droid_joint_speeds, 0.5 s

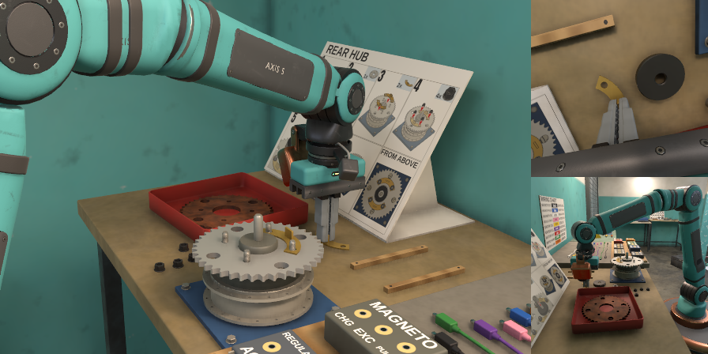R joints -25 14 96 0 70 -65, 718 299 17, 0 0 -100, -100 0 0, 2. Base. Camera 180 -513 438, 44 84 -32, 89 -46 0

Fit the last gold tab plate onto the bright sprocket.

[0.01, -0.13, -0.21, 0.00, 0.34, -0.01, 1.00, 0.000, 0.000, 0.000]
